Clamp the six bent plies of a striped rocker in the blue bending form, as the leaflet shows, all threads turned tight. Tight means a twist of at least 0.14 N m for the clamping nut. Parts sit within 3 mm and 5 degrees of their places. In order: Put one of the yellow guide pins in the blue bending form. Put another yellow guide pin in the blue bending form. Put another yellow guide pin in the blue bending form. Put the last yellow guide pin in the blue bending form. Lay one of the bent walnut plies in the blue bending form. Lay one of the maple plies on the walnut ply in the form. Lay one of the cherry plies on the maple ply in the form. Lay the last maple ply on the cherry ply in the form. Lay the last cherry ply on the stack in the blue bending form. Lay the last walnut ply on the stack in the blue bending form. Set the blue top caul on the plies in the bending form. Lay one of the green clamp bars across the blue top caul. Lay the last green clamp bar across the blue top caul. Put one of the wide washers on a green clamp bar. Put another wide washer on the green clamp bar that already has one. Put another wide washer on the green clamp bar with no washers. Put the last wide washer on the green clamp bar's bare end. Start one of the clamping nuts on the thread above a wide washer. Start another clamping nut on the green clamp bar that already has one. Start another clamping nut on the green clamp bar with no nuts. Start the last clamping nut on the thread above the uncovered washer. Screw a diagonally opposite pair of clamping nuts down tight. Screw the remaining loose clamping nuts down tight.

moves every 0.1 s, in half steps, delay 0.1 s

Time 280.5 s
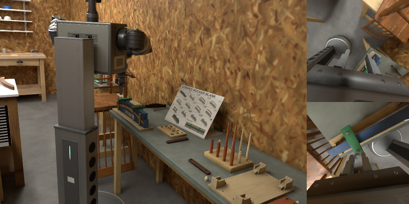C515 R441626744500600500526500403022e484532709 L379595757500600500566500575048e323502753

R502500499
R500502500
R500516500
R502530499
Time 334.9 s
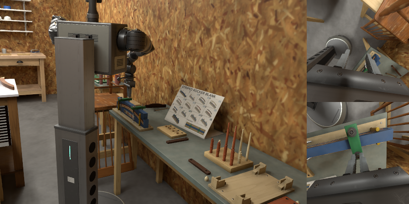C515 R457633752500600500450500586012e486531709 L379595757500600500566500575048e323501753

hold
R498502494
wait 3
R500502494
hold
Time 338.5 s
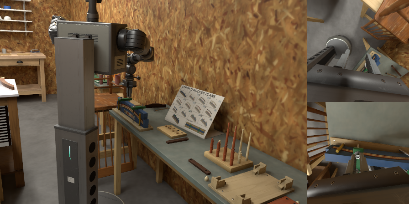C515 R457633752500600500563500422012e489543706 L379595757500600500566500575048e324501753

R500500500500618500500e498502501
R500500500500616500500e497494503
R500500500500616500500
R500500500500618500500e498502501
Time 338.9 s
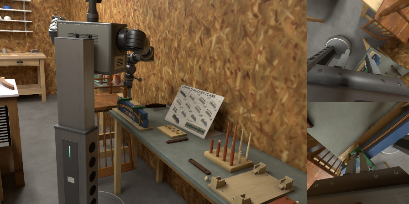C515 R457633752500600500483500402012e489544706 L379595757500600500566500575048e324501753

R500500500500618500500e497496503
R500500500500618500500
R500500500500616500500e498502501
R500500500500618500500e498496501
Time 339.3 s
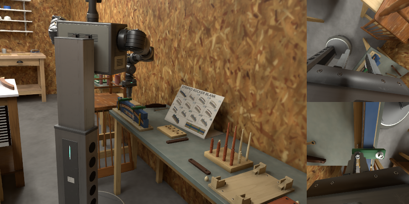C515 R457633752500600500414500448012e489544706 L379595757500600500566500575048e323501753

R502500499500618500500
R502500499500610500500
R502498499500572500500
R502496499
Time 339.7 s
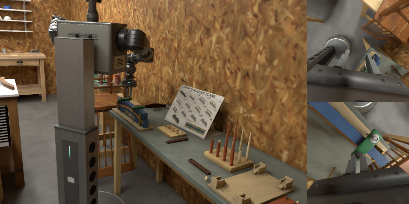C515 R457633752500600500403500525012e489546705 L379595758500600500566500575048e324501753

hold
hold
R500496500500500500521
hold
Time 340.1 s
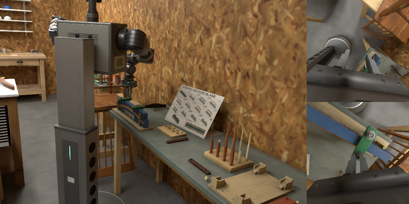C515 R457633752500600500405500530016e489546705 L379595757500600500566500575048e324501753

hold
hold
R500486500e506482504
R502462499e513458512
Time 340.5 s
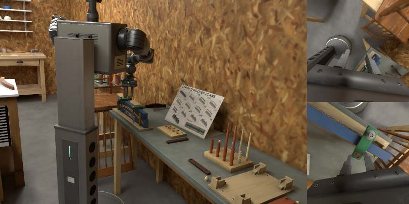C515 R457632752500600500405500530033e489545705 L379595757500600500566500575048e324501753

R514452486500488500500e540448508
R532466461500466500500e568450498
R558484436500440500500e594448488
R580496414498418501500e614452471
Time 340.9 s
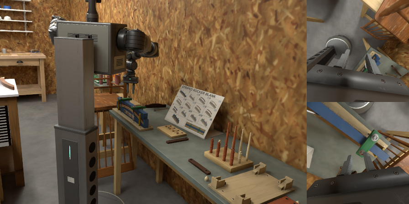C515 R463624745501600501400501507033e502534705 L379595757500600500566500575048e323501753

R591500401498408501500e623462457
R592502398498404501500e615474449
R591504399498402501500e610476441
R591504399498402501500e604490432
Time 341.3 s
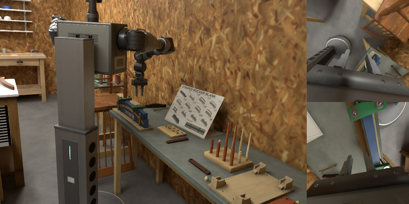C515 R482625725500600500418500442033e526527695 L379595757500600500566500575048e323501753

R592508396500402500500e597492426
R591516399500402500500e591498420
R591526401500404500500e581500418
R588534402498406501500e576508411
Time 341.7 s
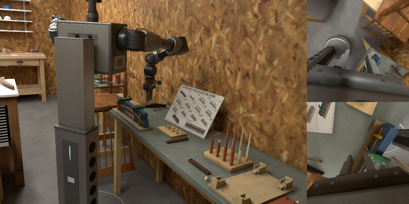C515 R501628703500600500476500403033e546526678 L379595757500600500566500575048e323501753

R587538405499408498500e568512408
R585542405499408498500e565520398
R584544404500406500500e562530380
R586544403500406500500e554530372
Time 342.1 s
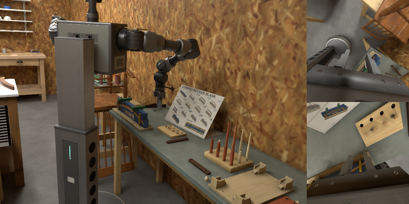C515 R519637683500600500541500409033e560530656 L379595757500600500566500575048e323501753

R590544401500406500500e547524365
R588542402500406500500e535518367
R584542408500410500500e523514376
R574544416500418500500e512514396
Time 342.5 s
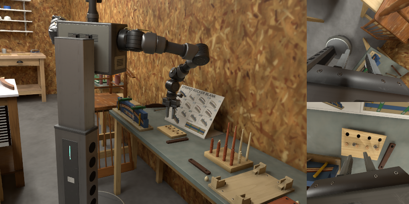C515 R537646663500600500589500454033e568535629 L379594757500600500566500575048e323501753

R557546438500438500500
R531548466502464499500
R514540486502484499500
R504520499499494498500
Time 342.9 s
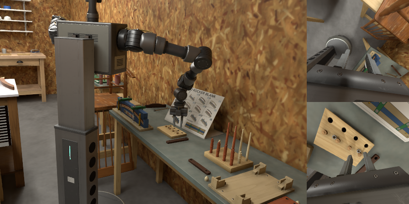C515 R545655654500600500598500483033e568538620 L379595757500600500566500575048e323501753

hold
R498498501500500500500
hold
R500502500500500500487
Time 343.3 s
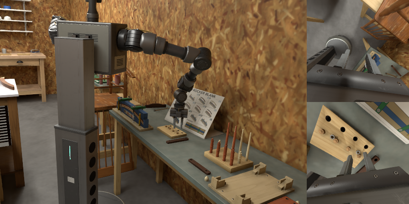C515 R545656654500600500599500483033e568538621 L379595757500600500566500575048e324501753

R501518504
R500534506
R500536504503500501500
R501528502
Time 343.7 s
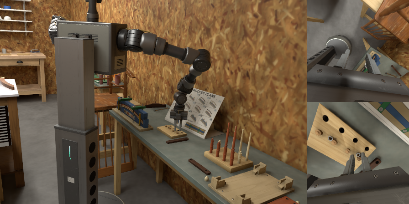C515 R546661655500600500599500483020e567542623 L379595757500600500566500575048e324501753

R500516500500500500500
R500506500
hold
hold
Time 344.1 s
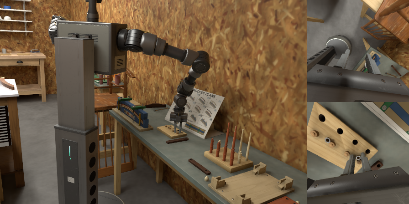C515 R546664655500600500599500483020e567543624 L379595757500600500566500575048e324501753

hold
R500498500500500500480
hold
hold
hold
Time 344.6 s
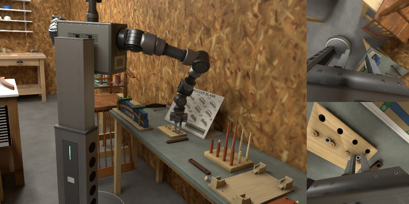C515 R546663655500600500599500483012e567543624 L379595757500600500566500575048e324501753

R500484500
R500456500
R489434504500490500500
R473428513500474500500
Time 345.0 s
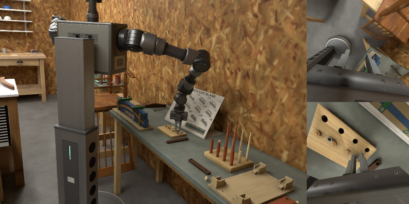C515 R546658655500600500599500484012e568539621 L379595757500600500566500575048e324501753

R448434527500450500500e504470526
R425444539500426500500e495482562
R405450549499408498500
R396454553497400499500
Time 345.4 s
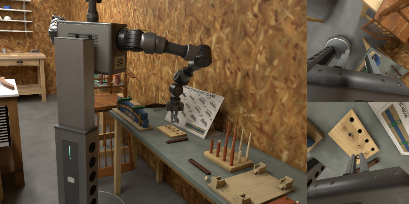C515 R533644661500600501597500526012e568534631 L379594757500600500566500575048e324501753

R395456555498398501500
R396458553498400501500e457492629
R394458553500398500500e441486638
R394460553500398500500e430482636
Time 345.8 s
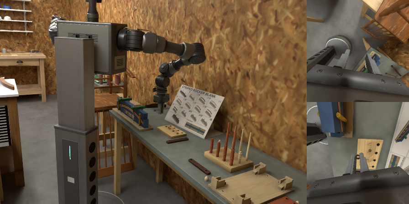C515 R511635672500600500553500585012e559533658 L379595757500600500566500575048e324501753

R394464553500398500500e417482631
R394468553500398500500
R395472555500398500500
R396480553498398501500
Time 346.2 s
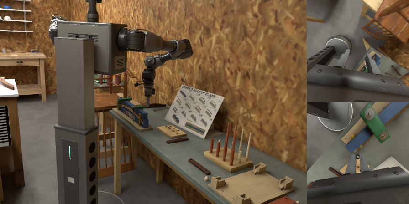C515 R489628684500600500481500598012e540529684 L379595757500600500566500575048e323501753

R407488546500410500500
R424498537500428500500
R453502523500454500500e451496533
R480502510501478502500
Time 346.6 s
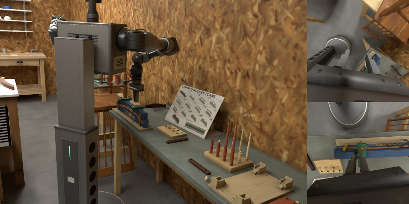C515 R471626693500600500429501570012e524528696 L379595757500600500566500575048e324501753

R496500501
hold
hold
R500510500499486498500
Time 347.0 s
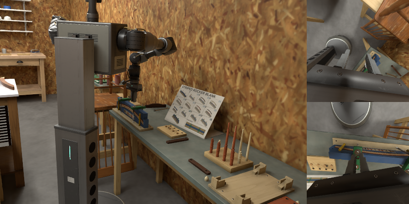C515 R470626693500600500425500566012e524528696 L379595757500600500566500575048e324501753

R500520500499468498500
R502524499500462500500
R503522497500464500500
R503514497500476500500
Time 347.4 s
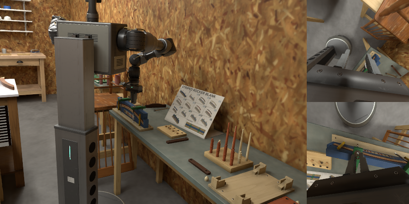C515 R470630693500600500413500548012e523532696 L379595758500600500566500575048e323501753

hold
hold
hold
R500502500
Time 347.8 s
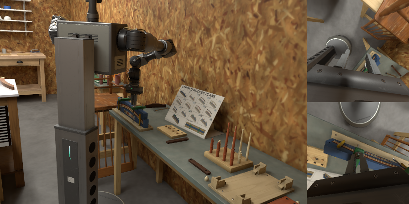C515 R470631693500600500409500542012e523532696 L379595757500600500566500575048e323501753

R500504500
R500508500
R500512500
hold
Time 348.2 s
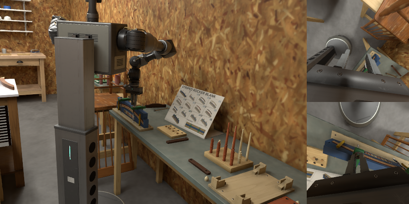C515 R470632693500600500409500542012e523533696 L379595757500600500566500575048e323501753

hold
R497504499500548500500
R497504499500596500500
R498504501501618502500
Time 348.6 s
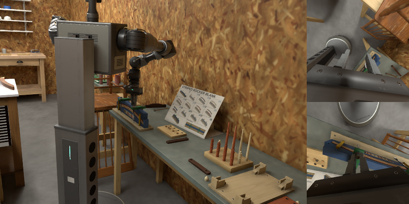C515 R470633693501600500421501561012e523535696 L379595757500600500566500575048e324501753

R496504501501620502500e504514494
R498504501501622502500
R499504503500622500500
R499504503500622500500
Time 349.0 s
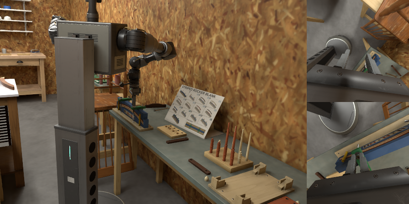C515 R470633694500600500494500600012e524537694 L379595757500600500566500575048e324501753

R499504503502620499500e503512497
R500504504503622501500
R501504504503622501500e503504497
R501502504502620499500e500490504
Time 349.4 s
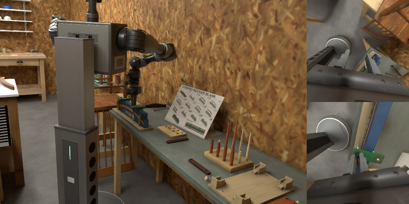C515 R470633694500600500573500568012e525539694 L379595757500600500566500575048e324501753

R501502504500620500500
R503502503502620499500e503506497
R503502503502622499500
R503502501502620499500e505508496
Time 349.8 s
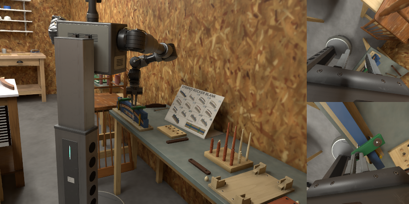C515 R470633694500600500599500490012e526539693 L379595757500600500566500575048e323501753

R503502501502620499500e500490504
R504502500502622499500e496486506
R504502499500620500500
R504502499500620500500
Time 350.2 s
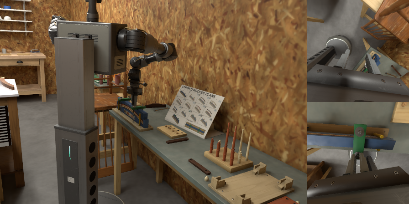C515 R471633694500600500556500417012e526538693 L379595757500600500566500575048e323501753

R504502499500622500500
R501502497500620500500e493494505
R501502497500620500500e491482510
R501502497500622500500
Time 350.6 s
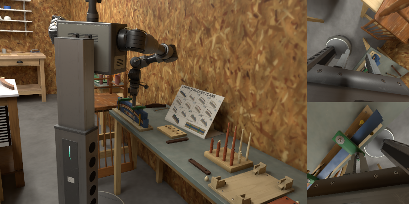C515 R471633694500600500474500403012e526538694 L379595757500600500566500575048e323501753

R501502497500620500500
R499502498500620500500
R499502498500612500500e497508499
R499500498500572500500
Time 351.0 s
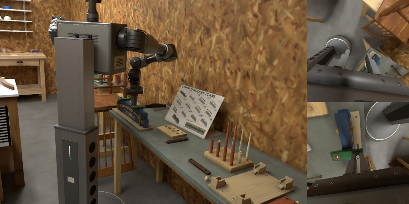C515 R471633693500600500410500457012e526540693 L379595757500600500566500575048e323501753

R501498497500528500500
hold
hold
hold
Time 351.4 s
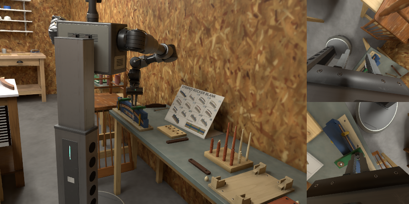C515 R470633693500600500403500478012e526540693 L379595758500600500566500575048e323501753

R501496497500500500521
hold
hold
R500498500
hold
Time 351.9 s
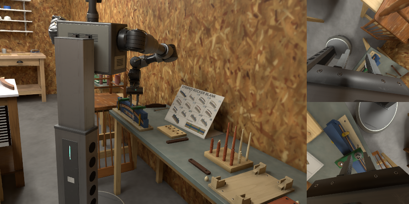C515 R471632693500600500402500478033e526539693 L379595757500600500566500575048e324501753

hold
R500486500e499478507
R502460499500496500500e493444516
R511452496499480498500e504438511
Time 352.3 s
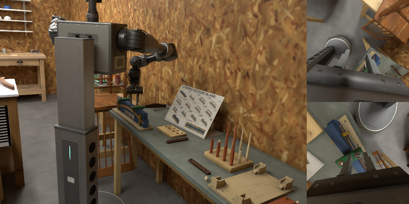C515 R471629693500600500403500477033e526534694 L379595757500600500566500575048e324501753

R528468489499452498500e527462491
R547486483500426500500e544482471
R561500480498404501500e557490460
R569508479498392501500e560494452
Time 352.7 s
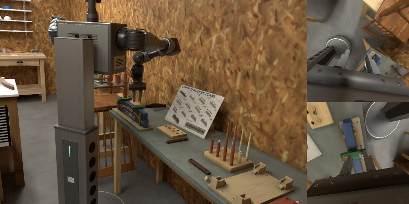C515 R479625690500600500425500433033e534529690 L379595757500600500566500575048e323501753

R569514479500390500500e563510442
R566518477500390500500
R565524478500390500500
R566530477500390500500
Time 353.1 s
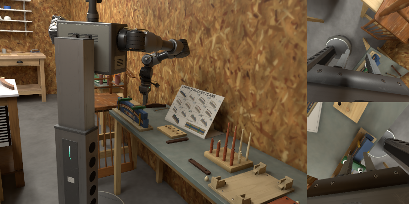C515 R493628686500600500495500400033e547531677 L379595757500600500566500575048e323501753

R568532477500390500500
R567532479500388500500e542504440
R567534479502390499500
R567536479502388499500
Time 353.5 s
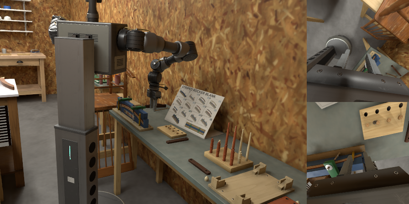C515 R508636681500600500569500427033e556533663 L379595757500600500566500575048e323501753

R564538476500390500500
R566538477500388500500e525500449
R566538477500388500500e522500452
R563538481502392499500e521514444
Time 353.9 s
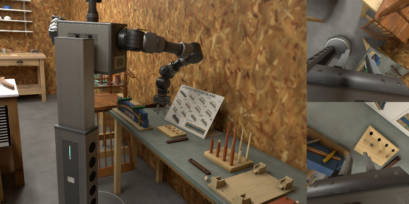C515 R522644677500600500600500499033e562534652 L379595757500600500566500575048e323501753

R561542480500398500500e518532437
R552546483500418500500e511538446
R530550490500448500500e501538470
R513540495502474499500e496526491
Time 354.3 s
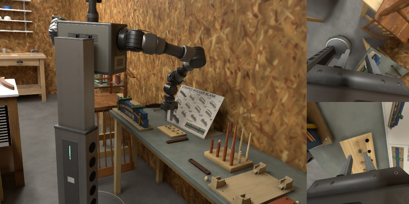C515 R532653673500600500584500554033e564541642 L379594757500600500566500575048e323501753

R504520499e497512499
Re498504501
R498498501500500500500
hold
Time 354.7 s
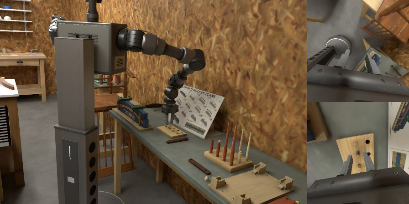C515 R532656673500600500582500557033e564542642 L379595758500600500566500575048e323501753

R500504500500500500487
R500520504
R497536510
R499536507
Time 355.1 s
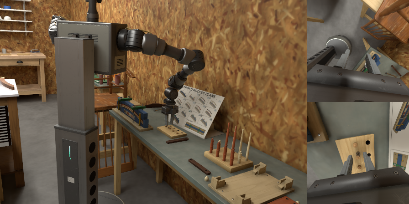C515 R532660674500600500582500557020e562545643 L379595757500600500566500575048e324501753

R499528503
R500514500
hold
hold
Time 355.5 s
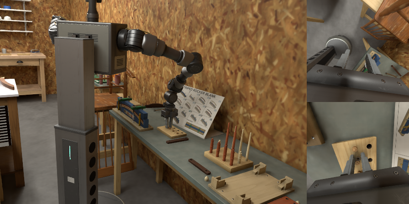C515 R532664674500600500582500557020e561548644 L379595757500600500566500575048e324501753

R499500498
hold
R500500500500500500480
hold
hold
